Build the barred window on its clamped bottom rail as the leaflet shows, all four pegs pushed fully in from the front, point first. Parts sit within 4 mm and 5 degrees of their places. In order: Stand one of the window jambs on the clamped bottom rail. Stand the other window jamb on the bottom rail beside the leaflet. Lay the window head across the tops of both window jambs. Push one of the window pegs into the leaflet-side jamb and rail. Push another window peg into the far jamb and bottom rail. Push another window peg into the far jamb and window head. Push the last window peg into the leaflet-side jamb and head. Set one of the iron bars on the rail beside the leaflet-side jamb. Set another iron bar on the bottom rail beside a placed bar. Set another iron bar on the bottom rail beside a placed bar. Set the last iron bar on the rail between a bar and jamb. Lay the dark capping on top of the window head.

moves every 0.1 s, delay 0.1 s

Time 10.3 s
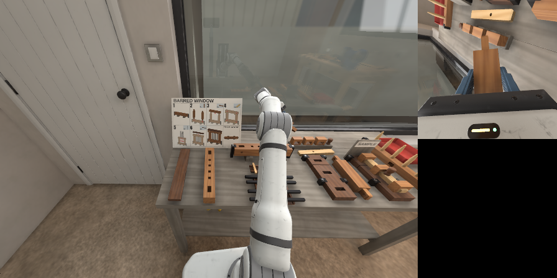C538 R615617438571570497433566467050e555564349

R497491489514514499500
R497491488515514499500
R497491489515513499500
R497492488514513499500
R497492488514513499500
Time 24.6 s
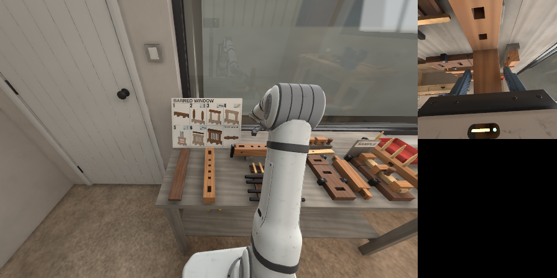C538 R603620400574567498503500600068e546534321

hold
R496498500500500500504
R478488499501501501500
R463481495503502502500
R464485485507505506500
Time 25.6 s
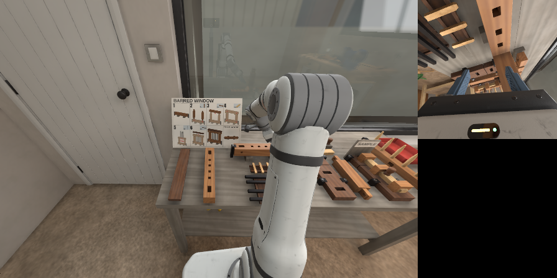C538 R587616387561579501519483597072e541525306

R508505476510512513500
R515505478510512513500
R522503480510512512500
R528501482510511512500
R532501483511511511500
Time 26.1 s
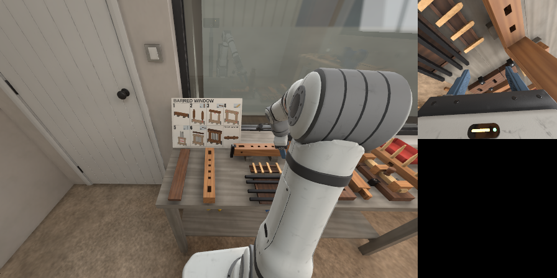C538 R594618376543590506544474586072e544521294

R534499485512512510500
R535499486511513509500
R536499487511513509500
R536500489511513509500
R536500491511513509500
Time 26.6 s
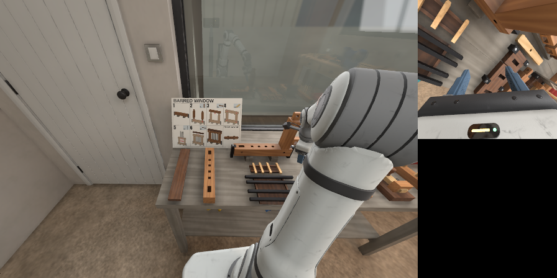C538 R612618369529594517566468568072e550520288

R537502493511513510500
R538503494510513510500
R539503497511513510500
R539505499511512510500
R541505499512511510500
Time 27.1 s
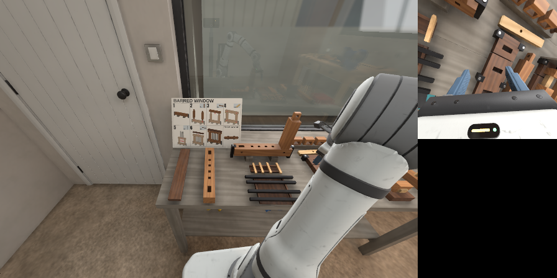C538 R631619366517594530585471544072e559522289

R541503498512511510500
R541502498512512509500
R541501497512512509500
R540501496512512510500
R540501495512512510500
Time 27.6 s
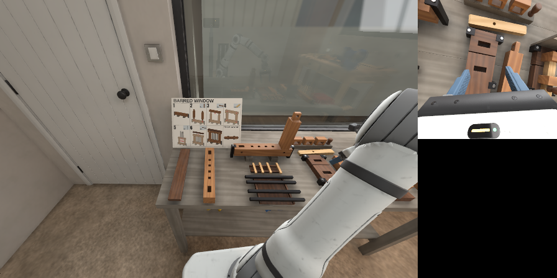C538 R652620366508588546596481520072e574528291

R538501495512512510500
R537500495513511510500
R536502495513511510500
R534509497512510509500
R523523504508507506500
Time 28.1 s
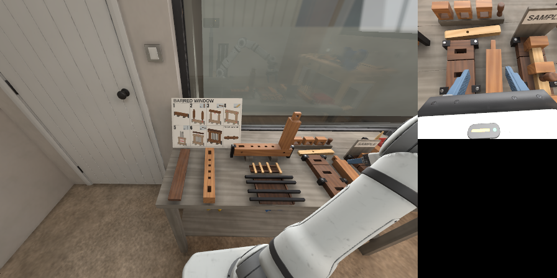C538 R671621363504578563600497497072e589536290

R511532509504503503500
R502524508501501501500
R500510503
hold
hold
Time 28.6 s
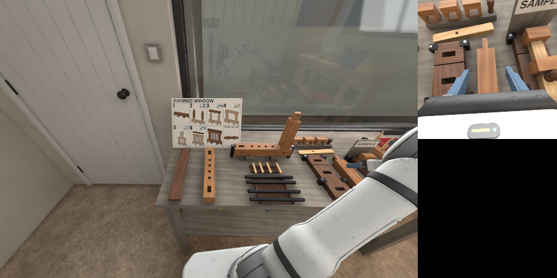C538 R675631366504574567600502493072e598543293

R499513509
R499526518
R499534523
R501529520
R500520514
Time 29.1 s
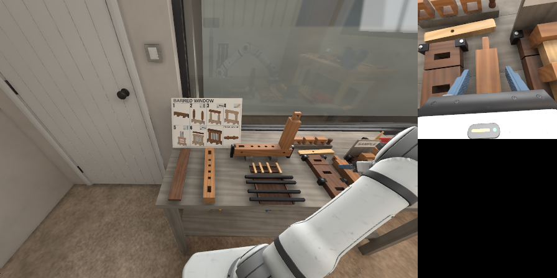C538 R675641372504574567600502493072e601547297

R501514509
R500506504
R500502502
hold
R500500500500500500465
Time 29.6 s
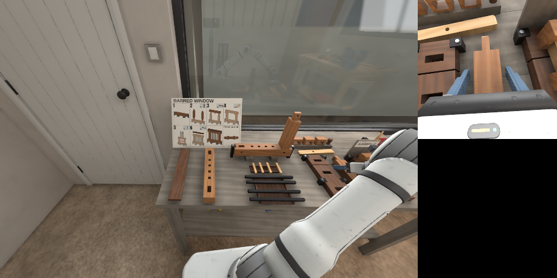C538 R675646376504574567600502493072e603551300

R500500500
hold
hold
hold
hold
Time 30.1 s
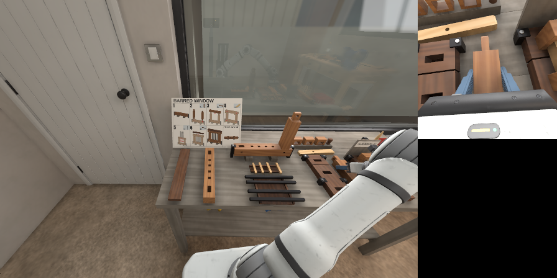C538 R675646376504574567600502493050e603551300

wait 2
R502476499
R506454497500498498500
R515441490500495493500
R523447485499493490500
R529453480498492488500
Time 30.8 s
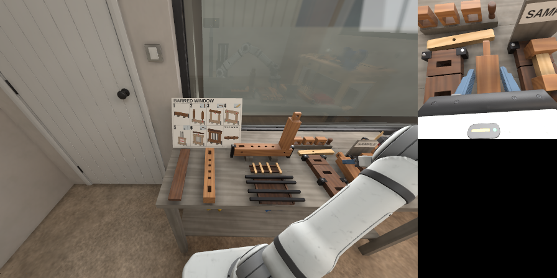C538 R678631375505574567600498496051e600546297

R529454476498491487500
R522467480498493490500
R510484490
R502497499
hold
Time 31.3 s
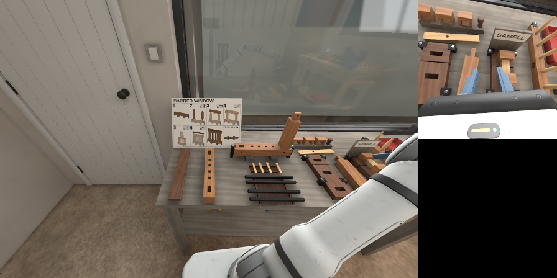C538 R689613366509575566598481508037e600545292

hold
R492512500501503504535
R484523501501507508500
R480530501502509510500
R480529501502509510500
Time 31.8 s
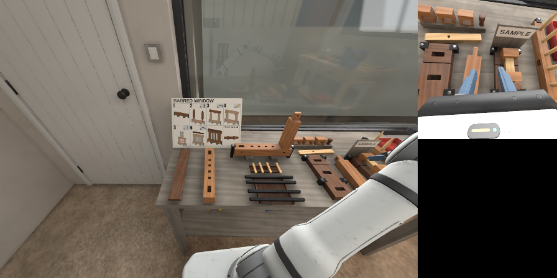C538 R686618366508575566599486503047e600544292

R481530500502509510500
R482527501501508509500
R488518501501505506500
R495507500
hold
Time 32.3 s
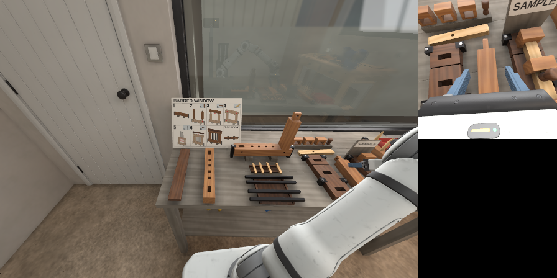C538 R678631366506574567599501489072e598543293

hold
R501513509
R501527518499500500500
R502534522
R502528519
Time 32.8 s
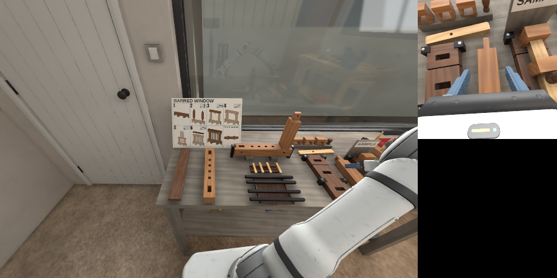C538 R677636369506574567599502489072e600546295

R502520513
R501514509
R501506504
hold
hold
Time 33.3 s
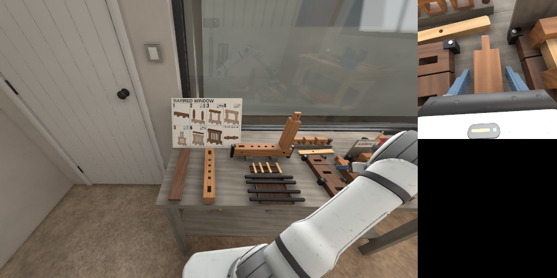C538 R678646376506575566599502489072e604552300

R499500500500500500465
hold
hold
hold
hold
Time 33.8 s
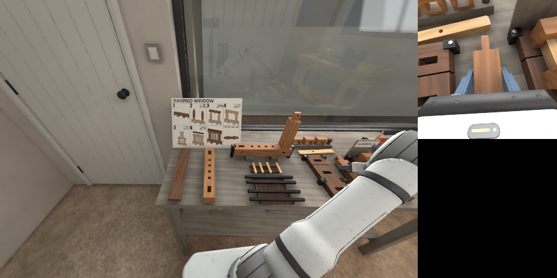C538 R678646376506575566599502489050e604552300

hold
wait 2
R502476499500499499500
R504454497500497498500
R510440491499493494500
R516445484498490491500
